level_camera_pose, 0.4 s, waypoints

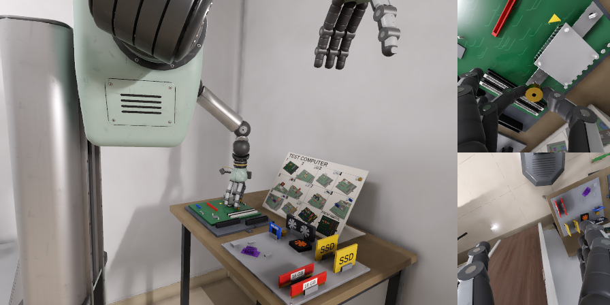R 203 -91 469, 0 100 0, -20 0 98, 126, tips 0 -75 145, 23 74 147, 0 74 147, -23 74 147. L 64 417 1165, 0 100 0, 43 0 90, 18, tips 0 20 144, 23 -78 145, 0 -17 146, -23 -78 145. Base. Camera 482, 1 18 98, 100 -5 0
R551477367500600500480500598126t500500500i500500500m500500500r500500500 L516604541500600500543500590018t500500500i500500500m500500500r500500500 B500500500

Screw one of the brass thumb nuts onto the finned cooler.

L516607541500600500543500590004t500491497i500499500m500514495
